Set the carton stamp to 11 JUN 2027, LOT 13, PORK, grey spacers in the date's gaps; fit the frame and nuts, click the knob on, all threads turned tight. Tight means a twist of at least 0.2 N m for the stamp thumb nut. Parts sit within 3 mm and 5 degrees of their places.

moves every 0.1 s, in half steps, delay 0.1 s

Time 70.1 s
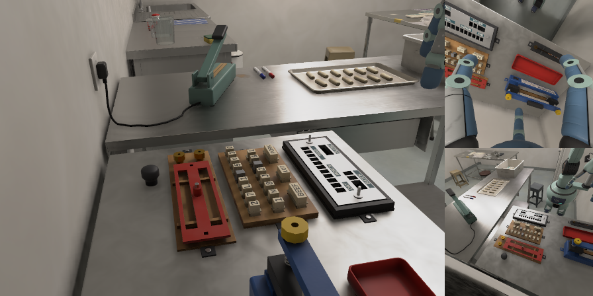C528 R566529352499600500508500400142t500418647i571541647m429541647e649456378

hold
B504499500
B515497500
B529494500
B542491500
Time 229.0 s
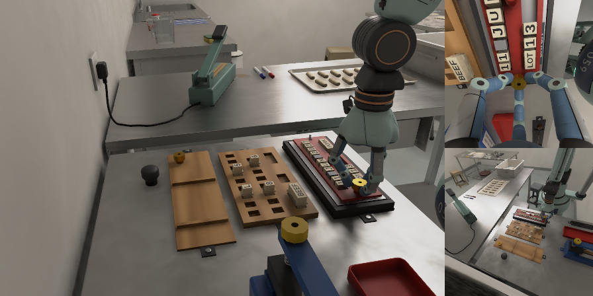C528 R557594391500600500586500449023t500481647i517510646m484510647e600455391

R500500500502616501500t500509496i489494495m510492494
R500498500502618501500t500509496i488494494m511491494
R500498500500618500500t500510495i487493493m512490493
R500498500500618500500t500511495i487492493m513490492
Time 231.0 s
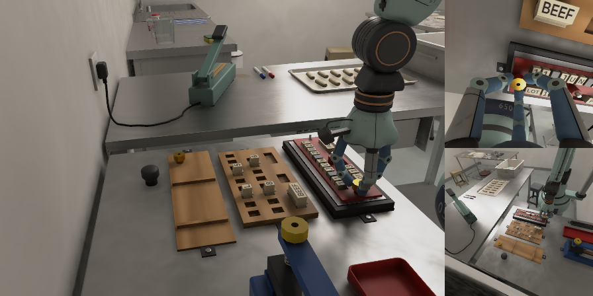C528 R557594391500600500535500594020t500481646i515509645m484509646e599455391

R500498500501618498500
R498498499501618498500
R498498499502610501500
R498498499502568501500
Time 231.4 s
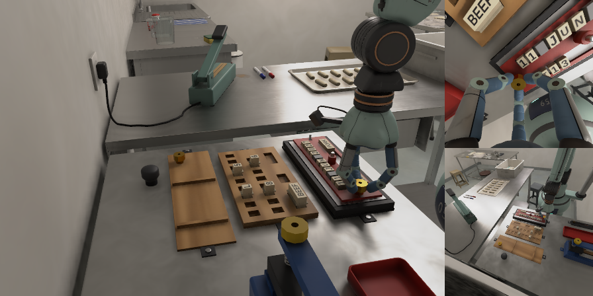C528 R557594391500600500594500534020t500481646i515509645m484509646e599455391

R498498499500524500500i489491493
R498498499500504500500
hold
hold
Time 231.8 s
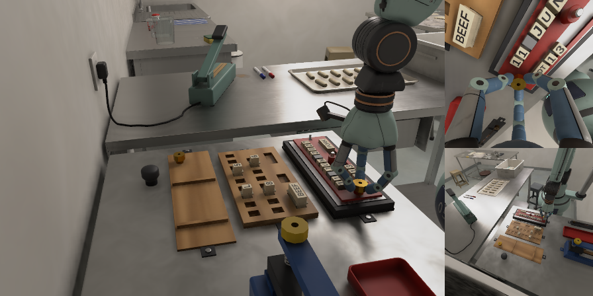C528 R557594391500600500597500523020t500481646i515509645m484509646e599455391

R497496501500496500500t500509496i491493495m509491495
R497496501500486500500t500503499i497498499m503497499
R498494499500446500500t500499500i501500500m499501500
R498494499500404500500t500497500i503501500m498502500
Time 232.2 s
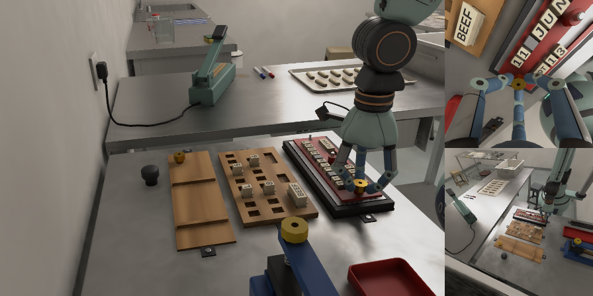C528 R557594391500600500595500532022t500481646i516510646m483509646e599455391

R500496500498386499500t500496499i503500499m497502499
R500500500498380499500t500497500
R500500500499380502500i502501500
R500500500499380502500t500498501i502501501m498501501
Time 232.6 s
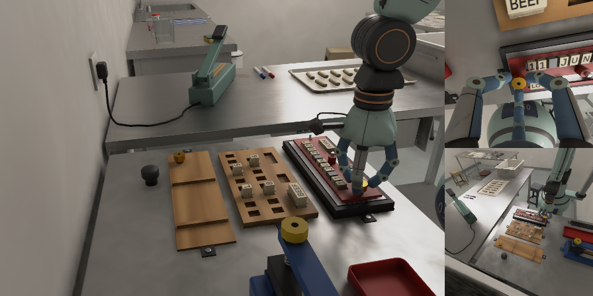C528 R556593391500600500538500592028t500477646i519511645m481511646e600455391

R502500501500382500500i502501501
R502500501500382500500i502501501
R500500500498380499500
R500500500498382499500
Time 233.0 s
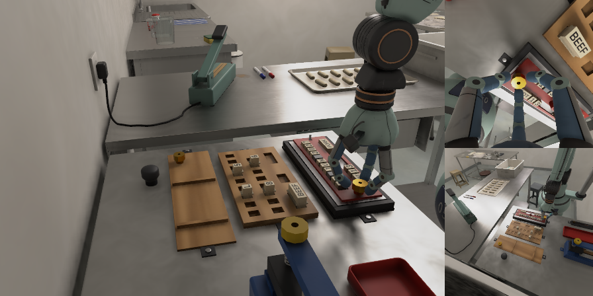C528 R557593391500600500452499588032t500476646i521512646m479512646e600455391

R500500500500382500500
R500500500499380502500
R500500500500380500500
R500500500500382500500
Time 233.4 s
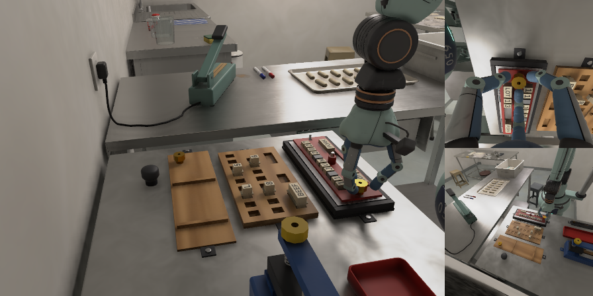C528 R557593391500600500402500518032t500476646i521512646m479512647e600455391

R500500500498382499500
R500500500498382499500
R500500500500382500500
R500500500499380502500
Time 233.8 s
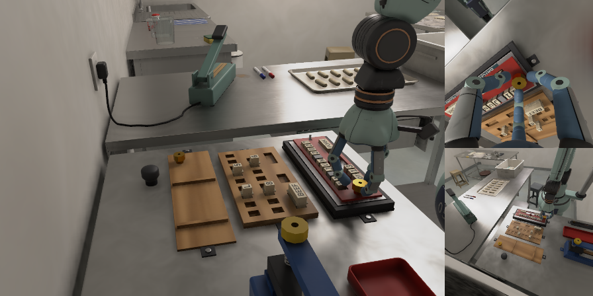C528 R557593391500600500425500434032t500476646i521512646m479512647e600455391

R500500500499382502500
R500500500500380500500
R500500500500382500500
R500500500500382500500
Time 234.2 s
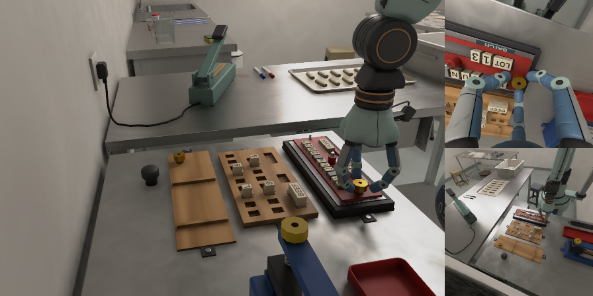C528 R557593391500600500504500400032t500476646i521512646m479512647e600455391

R500502500500382500500
R500506500500382500500
R500504500499380502500
R500500500499388502500
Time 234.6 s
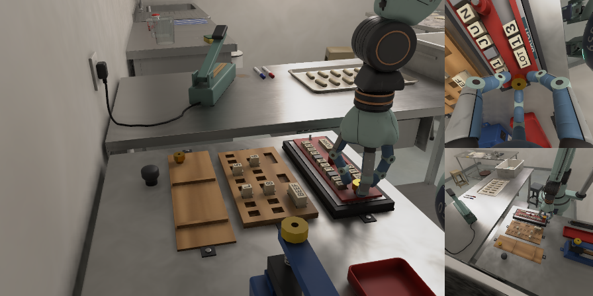C528 R557594391500600500580500441032t500476646i521512646m479512647e599455391

R500500500500432500500t500499500
R500500500500476500500
hold
hold
